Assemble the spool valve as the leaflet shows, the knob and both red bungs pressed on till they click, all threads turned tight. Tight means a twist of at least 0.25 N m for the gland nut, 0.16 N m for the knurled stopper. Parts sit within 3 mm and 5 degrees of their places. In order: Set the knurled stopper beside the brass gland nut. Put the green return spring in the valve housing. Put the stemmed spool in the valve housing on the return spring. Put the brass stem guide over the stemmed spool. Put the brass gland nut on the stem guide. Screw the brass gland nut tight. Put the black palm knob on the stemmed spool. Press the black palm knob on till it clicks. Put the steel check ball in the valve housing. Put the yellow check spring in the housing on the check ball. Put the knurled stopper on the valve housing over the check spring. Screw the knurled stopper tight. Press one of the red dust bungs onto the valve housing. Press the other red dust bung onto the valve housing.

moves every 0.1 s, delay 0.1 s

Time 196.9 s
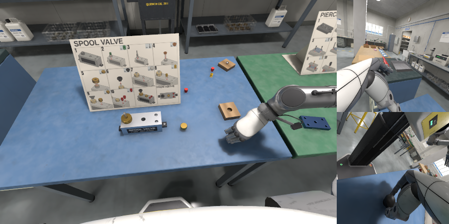C554 R563638320481596522420497441021t513520634i517568635m507547578r489543569e647539284 L364562310486566574598518503104t509510633i525388635m506387635r489387631e348557205 E494554

Rt501518497i502484495m500500497r500500497
R500497499t501518497i503484495m500500497r500500497
R498484501t501518497m500500497r500500497
R493471506t501518497m500500497r500501497
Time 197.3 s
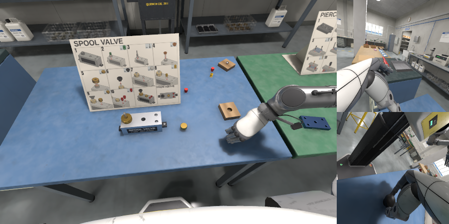C554 R563637320481596522420497441021t514520634i517568635m507547574r489543566e647537283 L364562310486566574598518503104t509510633i525388635m506387635r489387631e348557205 E494554

R481471516t501517497m500500497r500501497
R469477527t501517497i502483495m500500497r500501497
R460482530500501500500t501517497m500500497r500501498
R455485525t501517497m500501497r500501498e479507540
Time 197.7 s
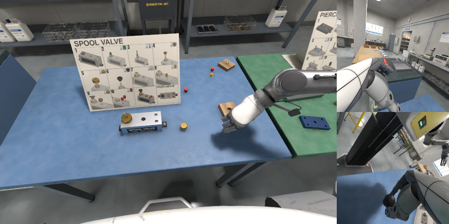C554 R553625330481596522419498441021t514520634i517568636m507547570r489545562e642538293 L364562310486566574598518503104t509510633i525388635m506387635r489387631e348556205 E494554

R451486517t501517497r500501499e476506540
R448486509501501501500t501518497r500501499e474508538
R448486502t501518497m500501499e472506536
R447487498t501517497e469504536
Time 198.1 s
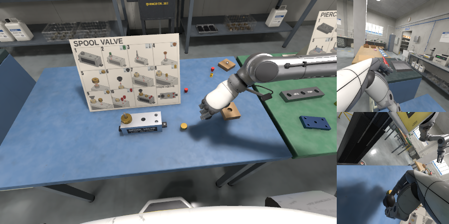C554 R531620336482596522419498442022t514520634i517568636m507548568r489546560e631540310 L364562310486566574598518503104t509510633i525388635m506387635r489387631e348556205 E494554

R447488496t501517497
R447487496t501517497
R447487496500501501500t501518497
R447487496t501518497
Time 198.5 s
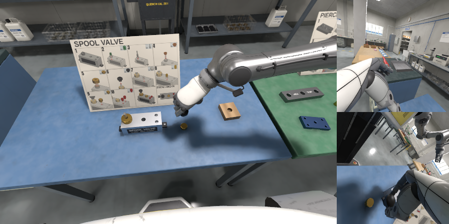C554 R507615335482596522419498442022t514520634i517568636m507549567r489546560e615543325 L364563310486566574598518503104t509510633i525388635m506387635r489387631e348557205 E494554

R448487495t501517497e457503528
R448487495t501517497e454501526
R447487496501501501500t501517497e453502523 Le500500502
R447487497t501517497e453503520
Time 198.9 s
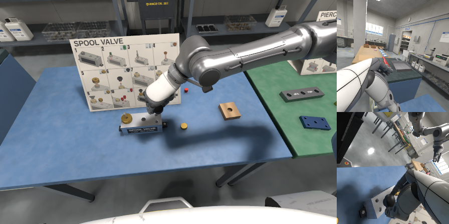C554 R484610334482596522418498443022t514520634i517568636m507549567r489546560e595544337 L364563309486566574598518503104t509510633i525388635m506387635r489387631e349557205 E494554

R449491496t501517497e452505517 Le499501501
R452494496t501517497e455504514
R466502497501501502500t501517497e468507509
R483510497t501517497e481512504
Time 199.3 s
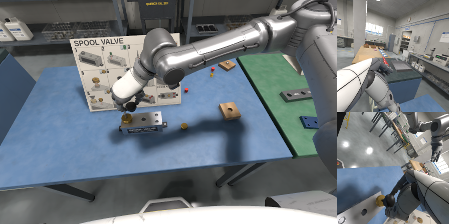C554 R462606333482596522418498443022t514520634i517568636m507549567r489546560e576545343 L364563309486566574598517503104t509510633i525388635m506387635r489387631e349557205 E494554

R495507498t501517497e494508501
R500502500t501517497e499503500
Rt501517497e500503500
Rt501517497
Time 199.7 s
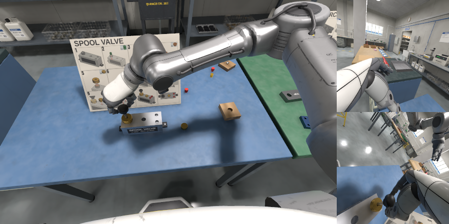C554 R459609333481596523417497444022t514520634i517568636m507549567r489546560e574547343 L364562309486566574598518503104t509510633i525388635m506387635r489387631e349557205 E494554

Rt501517497
Rt501517497
R501499499t501517497
Rt501518497
Rt501518497
R502499498t501517497
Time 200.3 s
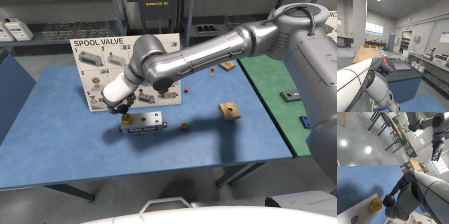C554 R459609333481596523417497444022t514520634i517568636m507549567r489546560e574547343 L364562309486566574598518503104t509510633i525388635m506387635r489387631e349557205 E494554

Rt501517497
Rt501517497
Rt501517497
Rt501517497
R501500500t501517497
R501502500t501517497
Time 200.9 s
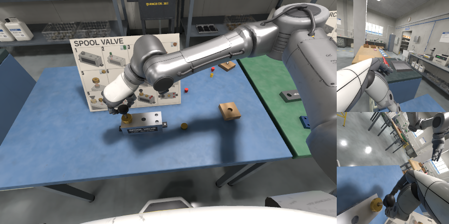C554 R459609333481596523417497444022t514520634i517568636m507549567r489546560e575547343 L364562309486566574598518503104t509510633i525388635m506387635r489387631e349557205 E494554

R501503500t501517497
R501504499t501517497
R501504498t501517497
R501504498t501517497
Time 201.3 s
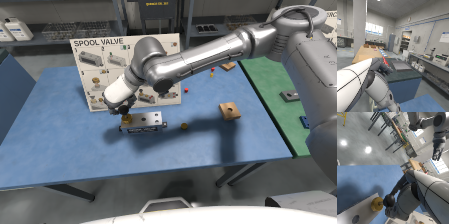C554 R459611333481596523417497444022t514520634i517568636m507549567r489546560e574548343 L364562309486566574598518503104t509510633i525388635m506387635r489387631e349557205 E494554

R502504499t501517497
R502504499t501517497
R501502499t501517497
Rt501517497
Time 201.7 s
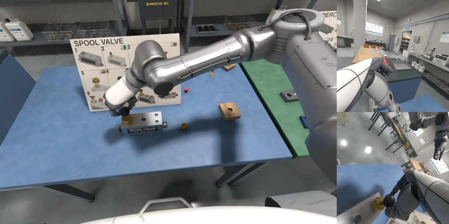C554 R459612333481596523417497444022t514520634i517568636m507549567r489546560e574550343 L364562309486566574598518503104t509510633i525388635m506387635r489387631e349557205 E494554

Rt501517497
Rt501517497
Rt501517497
Rt500509499i501492498
Rt500501500i500499500
Rt500499500i500501500
hold
Rt500499500i500501500
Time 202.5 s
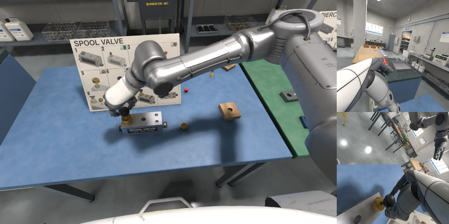C554 R459612333481596523417497444025t513519634i517570636m507549567r489546560e574550343 L364562309486566574598518503104t509510633i525388635m506387635r489387631e349557205 E494554

hold
Rt499495499i500505499m500500501r500500501
Rt499494499i500511499m500500502r500498505
R501494499t499493499i500515499m500498509r500499506
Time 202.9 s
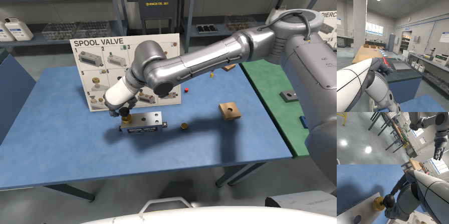C554 R459612333481596523417497444027t513517634i517571636m507549567r489546560e574550343 L364562309486566574598518503104t509510633i525388635m506387635r489387631e349557205 E494554

R501485499t500496500i500511500m500498509r500499506
R498482497498500501500t500499500m500499508r500499506
R493487493495500503500t500502500m500500505
R489494491494499504500t501503500r500499503
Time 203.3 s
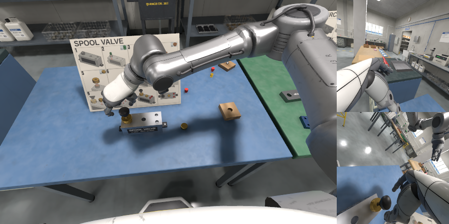C554 R459608333481596522417496444039t512511634i517586635m507547577r489544568e574547343 L364562309486566574598518503104t509510633i525388635m506387635r489387631e349557205 E494554

R488501490493499504500t501503500
R491504493494500503500t501503500r500500501
R498506497
R502506498
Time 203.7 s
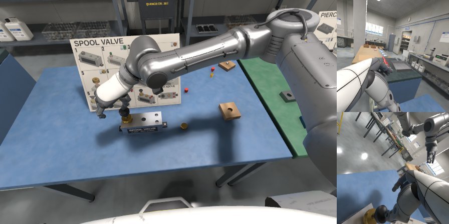C554 R453607329476596512418486444036t513514633i517586635m507547580r489543571e572550343 L364562309486566574598517503104t509510633i525388635m506387635r489387631e349556205 E494554

R502508498t500502501
R501509499t500502501
R501508499
Rt500502501
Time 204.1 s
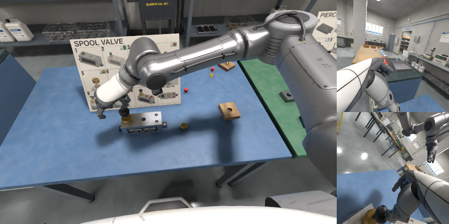C554 R453608329476596514418488444035t513515634i517586635m507547580r489544571e571550344 L364562310486566574598518503104t509510633i525388635m506387635r489387631e348557205 E494554

hold
Rt500502501
R503498499t500499500i500503500
R505481501498502502500t500498500
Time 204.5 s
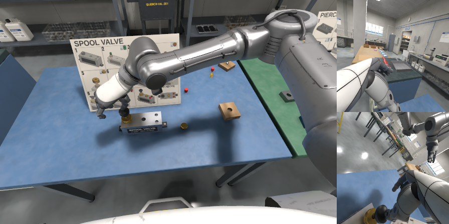C554 R454607329477596513418488444034t513516634i517587635m507547580r489544571e571550344 L364562310486566574598518503104t509510633i525388635m506387635r489387631e348557205 E494554

R515472507498506502500t500497500
R533482515498512501500
R544495521497516501500t500499500e546498489
R547504523497517501500
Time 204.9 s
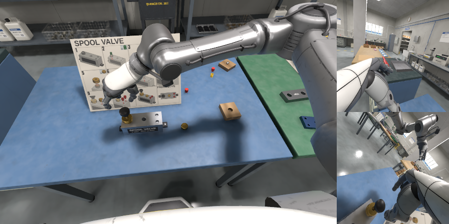C554 R466600336477596514410485459038t512513634i517589635m507547580r489544571e586546340 L364562309486566574598517503104t509510633i525388635m506387635r489387631e349557205 E494554

R546507524497518500500
R546508525497518500500
R545508524497517500500
R546508523497517499500
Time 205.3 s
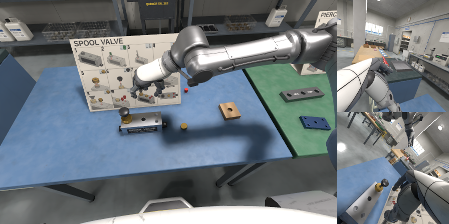C554 R483603345480597515403483482038t512513634i517589635m507547580r489544571e602549334 L364562309486566574598517503104t509510633i525388635m506387635r489387631e348557205 E494554

R546508524498518499500
R546508524498518500500
R546508525498518500500
R545508526498518500500
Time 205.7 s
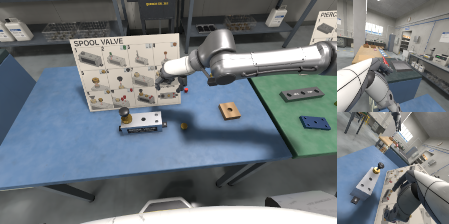C554 R506607358485598516402483513038t512513634i517589635m507547580r489544571e621552320 L364562309486566574598517503104t509510633i525388635m506387635r489387631e348557205 E494554

R534506520498514500500
R517503508
R504500501
hold
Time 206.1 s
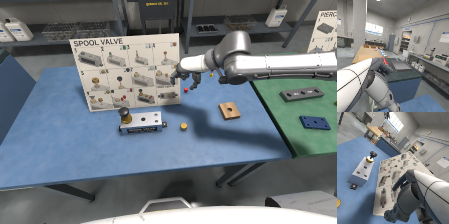C554 R515609363487598516405483525038t512513634i517589635m507547580r489544571e626552316 L364562310486566574598518503104t509510633i525388635m506387635r489387631e348557205 E494554

hold
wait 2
Rt499497500i499503501
Rt498490501i499511501
Rt497482500i500518500
